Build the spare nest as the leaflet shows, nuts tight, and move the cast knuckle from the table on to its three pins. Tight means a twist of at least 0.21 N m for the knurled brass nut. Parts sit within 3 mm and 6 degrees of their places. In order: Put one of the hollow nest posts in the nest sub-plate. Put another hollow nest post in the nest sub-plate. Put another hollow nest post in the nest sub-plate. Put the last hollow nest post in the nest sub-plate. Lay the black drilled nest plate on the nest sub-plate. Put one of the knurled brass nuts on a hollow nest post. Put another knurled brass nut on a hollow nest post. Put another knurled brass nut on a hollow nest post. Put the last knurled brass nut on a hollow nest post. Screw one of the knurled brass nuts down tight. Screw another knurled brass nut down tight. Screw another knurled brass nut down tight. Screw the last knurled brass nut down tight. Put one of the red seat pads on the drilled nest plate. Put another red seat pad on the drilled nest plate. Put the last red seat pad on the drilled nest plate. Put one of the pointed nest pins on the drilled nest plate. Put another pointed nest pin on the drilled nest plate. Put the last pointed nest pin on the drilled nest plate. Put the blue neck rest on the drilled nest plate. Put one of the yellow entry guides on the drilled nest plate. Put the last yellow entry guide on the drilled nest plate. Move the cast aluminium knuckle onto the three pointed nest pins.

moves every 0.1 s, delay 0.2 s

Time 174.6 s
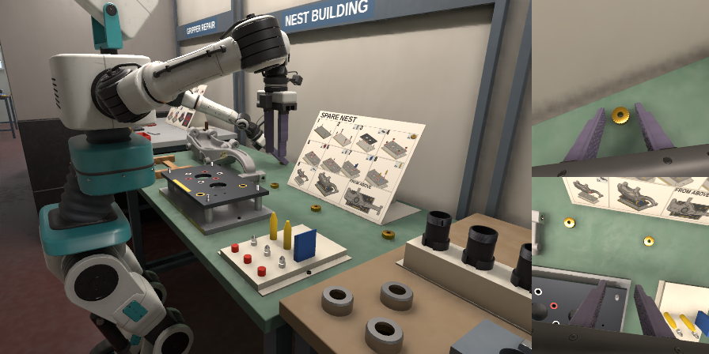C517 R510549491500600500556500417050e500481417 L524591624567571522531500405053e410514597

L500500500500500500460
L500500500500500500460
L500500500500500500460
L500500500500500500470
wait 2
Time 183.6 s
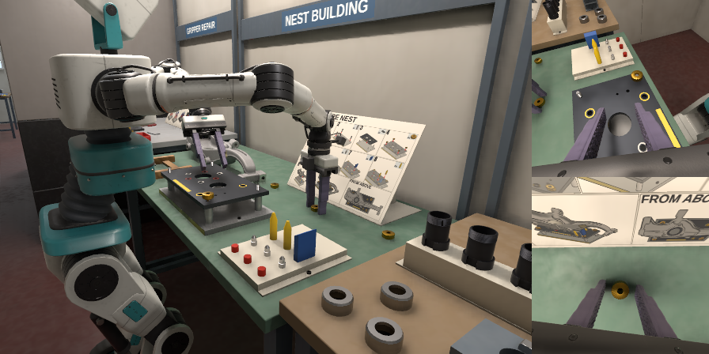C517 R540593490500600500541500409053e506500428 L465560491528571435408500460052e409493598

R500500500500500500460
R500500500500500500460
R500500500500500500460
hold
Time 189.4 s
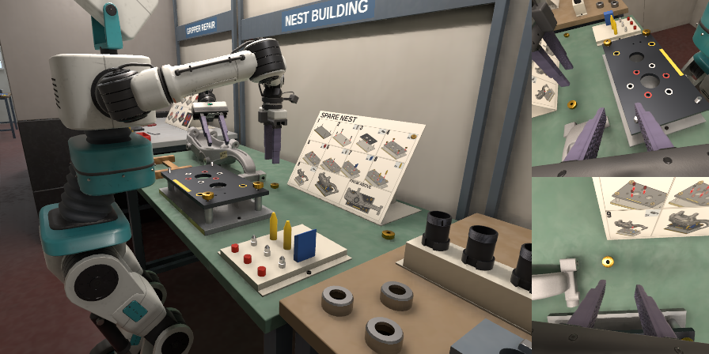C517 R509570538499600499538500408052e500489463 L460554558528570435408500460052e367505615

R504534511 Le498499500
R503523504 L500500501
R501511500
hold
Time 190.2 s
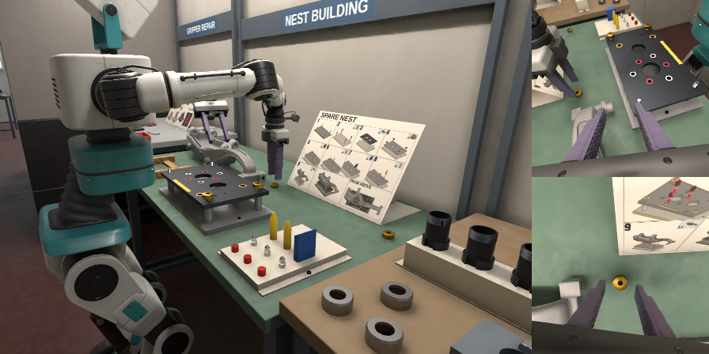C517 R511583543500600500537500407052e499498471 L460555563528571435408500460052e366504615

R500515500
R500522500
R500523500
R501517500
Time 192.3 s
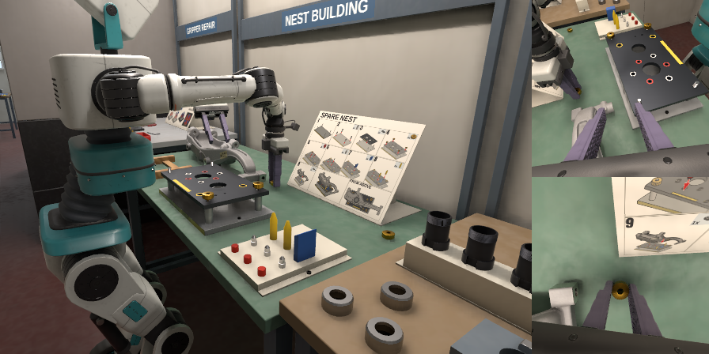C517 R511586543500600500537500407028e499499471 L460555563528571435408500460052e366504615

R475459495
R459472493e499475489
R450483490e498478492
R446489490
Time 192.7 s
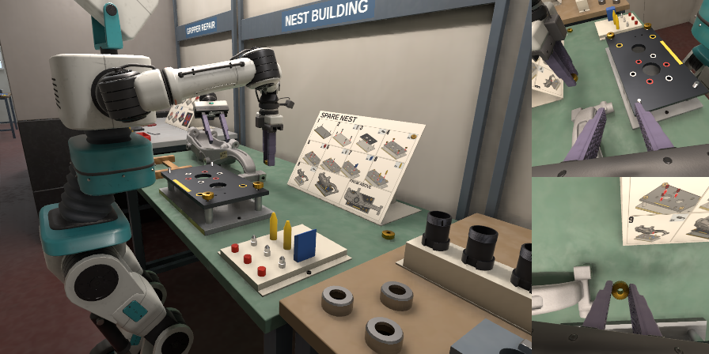C517 R500568541501600501538500408028e499488466 L460555563528571435408500460052e366505615

R445494490500499501500
R445497490
R444498490
R444499490
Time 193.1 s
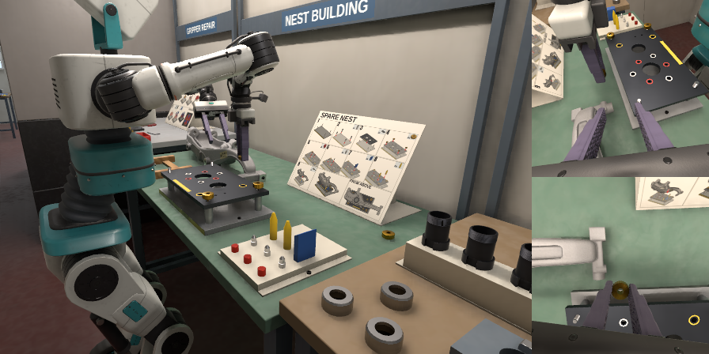C517 R477565536501600501539500408028e497482465 L460555563528571435408500460052e366504615

R444500490
R445500489
R445500490e484488520
R445500490499499501500
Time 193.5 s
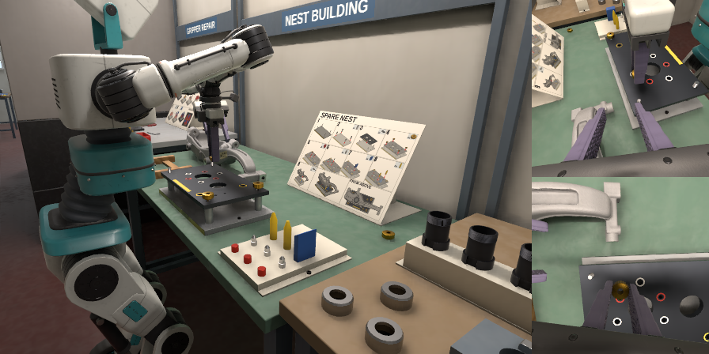C517 R453565532501600501539500408028e493477471 L460555563528571435408500460052e366504615

R445499490
R447500490
R459505492
R473509494
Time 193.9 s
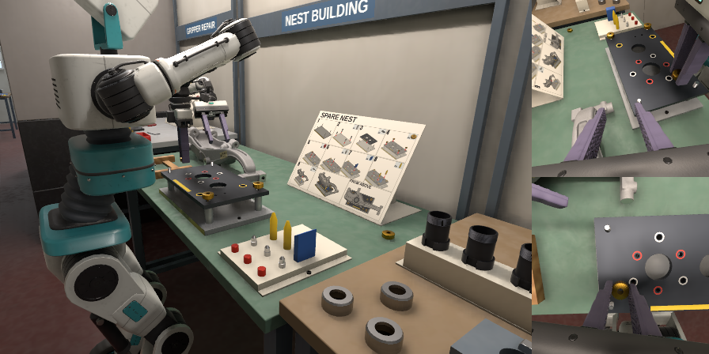C517 R429565527500600500540500408028e484473482 L460555563528571435408500460052e366505615

R486506498
hold
R500500500
hold
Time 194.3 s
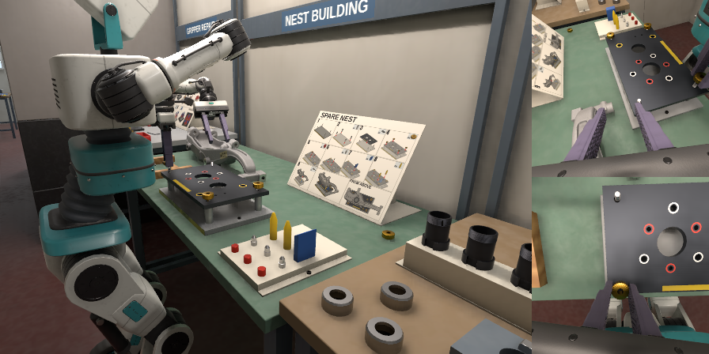C517 R421567526500600500540500408028e480473487 L460555563528571435408500460052e366505615

hold
R500502500
R501504500
R501506500
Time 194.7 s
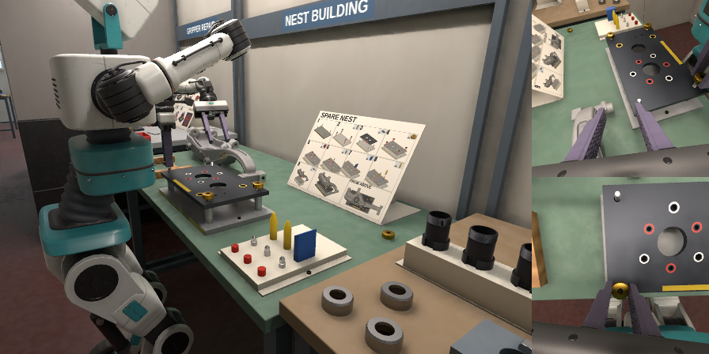C517 R421567526500600500540500408028e480473486 L460555563528571435408500460052e366505615

R500508500
R500509500
R500508500
R500505500
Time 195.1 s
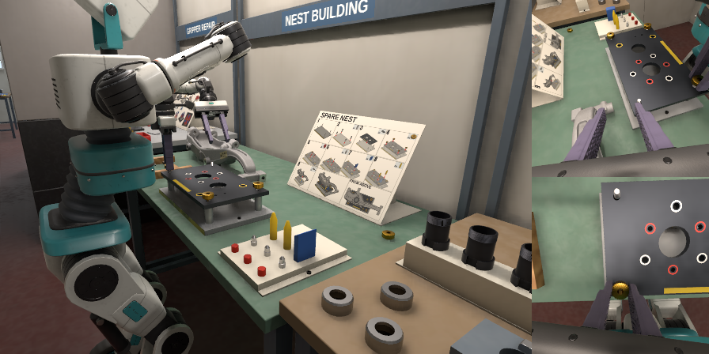C517 R422571526500600500540500408028e480475488 L460555563528571435408500460052e366505615

hold
hold
R500500500
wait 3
R500500500500500500524
hold
hold
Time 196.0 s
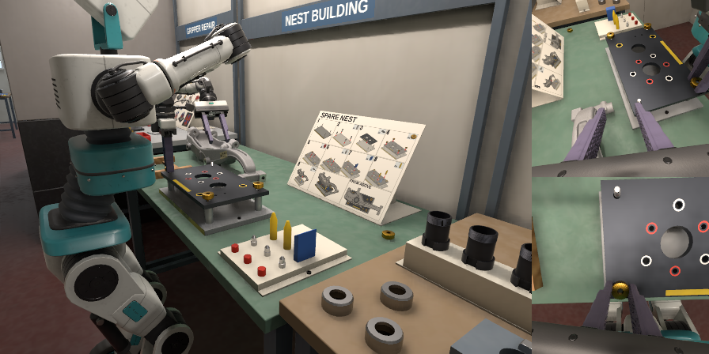C517 R422572526500600500540500408028e480475488 L460555563528571435408500460052e366505615

hold
hold
hold
R500494500 L498497504
R500481500500499500500 L492489513
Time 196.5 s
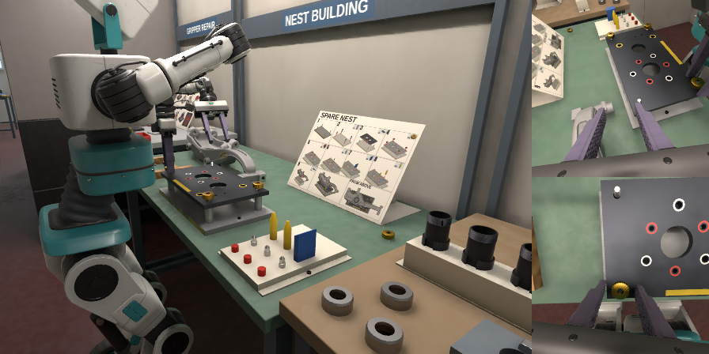C517 R422572526500600500540500408052e480475488 L460555563528571435408500460052e366505615

R507473496501498499500 L487484521
R525480487502497497500 L484489524
R542490479502496497500 L486496520
R549496476501496498500 L493500510
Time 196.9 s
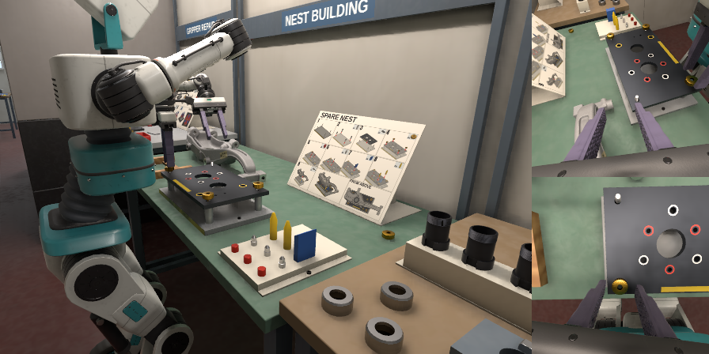C517 R424564524501600501542501409052e483471481 L456550569529571435408500460052e360504615

R549498475500497498500 L498500503
R549499475500498498500
R549499475500498498500
R549500475
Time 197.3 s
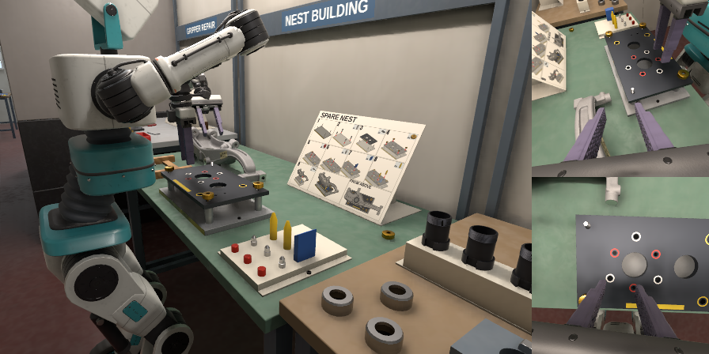C517 R448562513504600504546501411052e495472459 L453550573528571435408500460052e358504615

R549500475500498499500
R550500475501498498500
R549500475501498498500e501510448
R549499475501498497500
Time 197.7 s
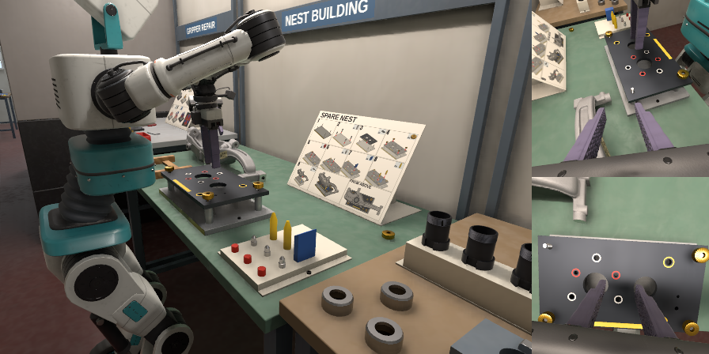C517 R467562503505600505549502413052e501477434 L453550573528571435408500460052e358504615

R549499476500498497500
R550500476500497497500
R549500476501497498500
R549500475501498498500
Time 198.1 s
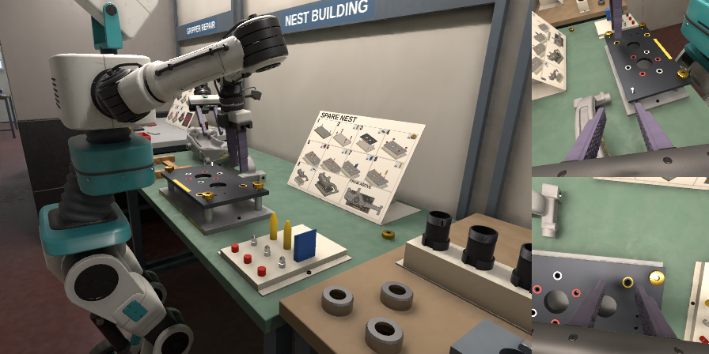C517 R488562492508600506552502415052e499483414 L453550573528571435408500460052e359504615

R549500475501498497500e489510472
R549500476501497497500
R549499476501497497500
R549500475500497498500
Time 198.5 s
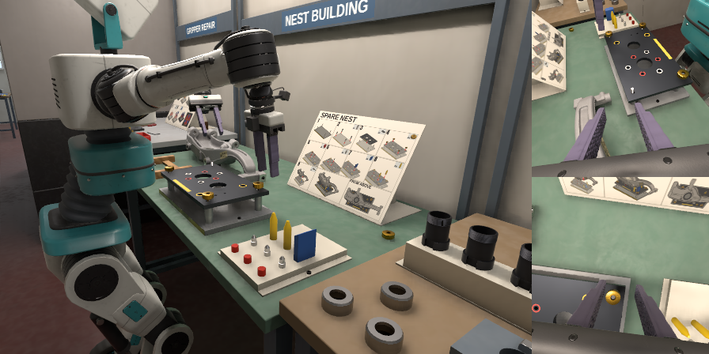C517 R512562480510599509556502417052e495489400 L453550573528571435408500460052e359504615

R550500475500498498500
R550500476501498498500
R549500476501498497500
R549501476501498497500e500500500
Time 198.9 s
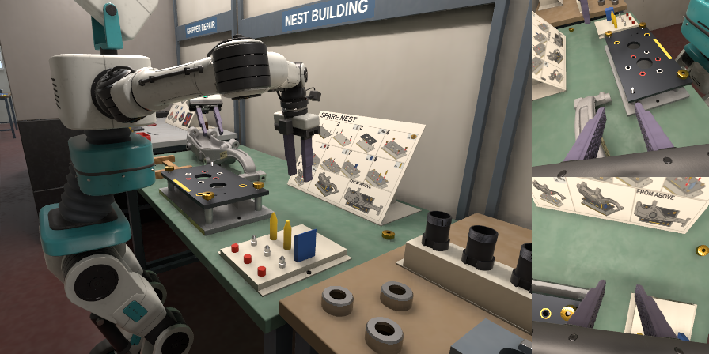C517 R531562471512599511559502419052e492493395 L453550573528571435408500460052e359504615

R549503476501498498500
R549505477501497498500
R548509476501497497500
R548513477501497496500
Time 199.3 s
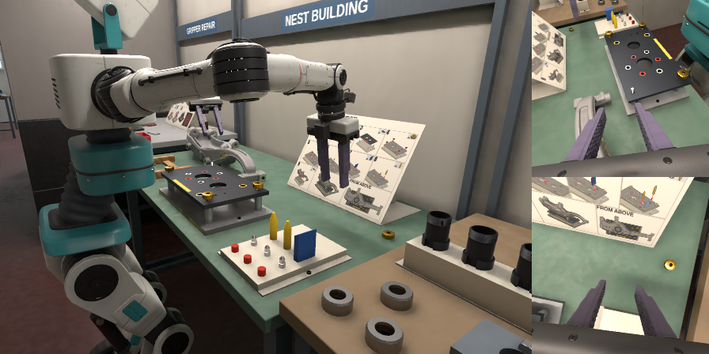C517 R553563460513598513561502421052e494494397 L453550573528571435408500460052e359504615

R545519478501497497500
R541527482501497497500
R534532486501496496500
R521532492501496496500
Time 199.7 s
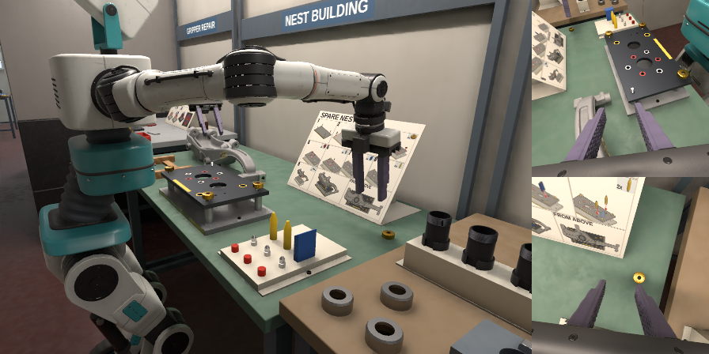C517 R573570450515598515565502424052e498497404 L453550573528571435408500460052e359504615

R509526497501498497500
R503514501501499498500
R501504501
hold
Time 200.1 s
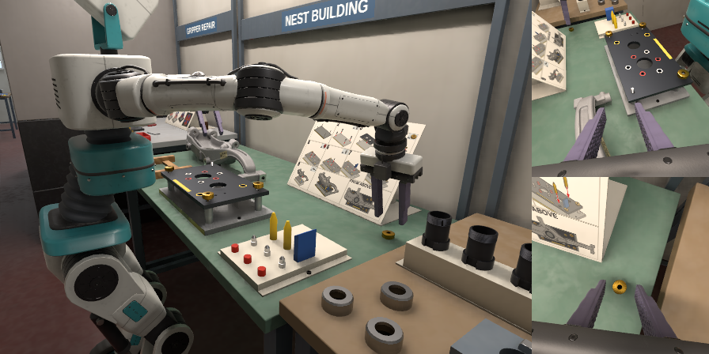C517 R581582446518597518569500427052e500502407 L453550573528571435408500460052e359504615

hold
hold
R500510500
R499520500
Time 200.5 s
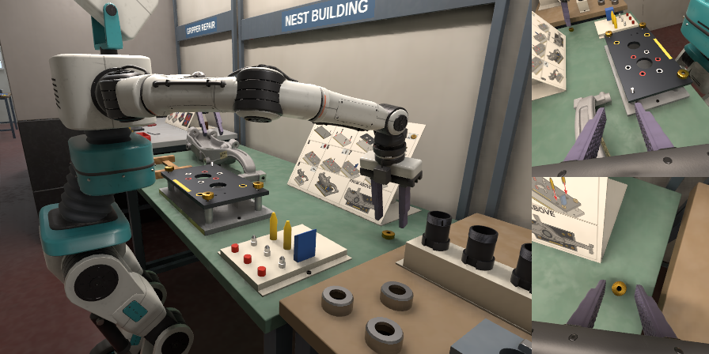C517 R581582447519597518569500427052e500502407 L453550573528571435408500460052e359504615

R499524500
R500521501
R499512500
R500504500
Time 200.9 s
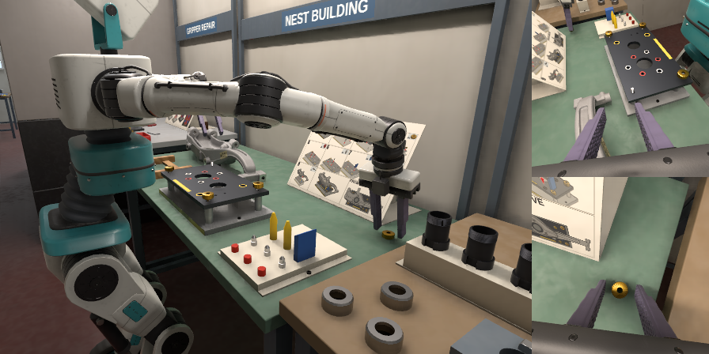C517 R581591447519597518569500427052e500506408 L453550573528571435408500460052e359504615

hold
R500500500500500500460
R500500500500500500460
R500500500500500500460
hold
R500500500500500500460
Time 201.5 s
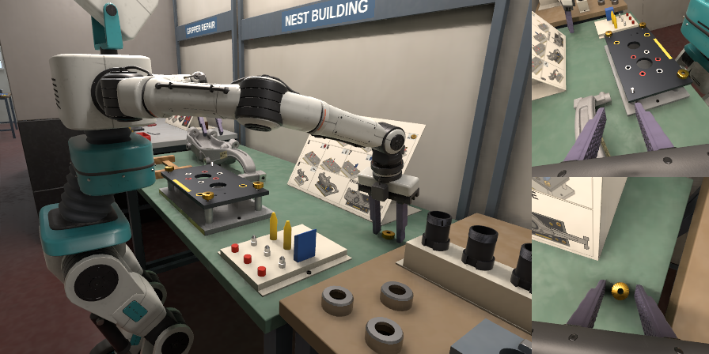C517 R581592447519597518569500427044e500506408 L453550573528571435408500460052e359504615

R500500500500500500490
R500500500500500500490
R500500500500500500490
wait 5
R500484500e499490498 Le500500499
R499467500
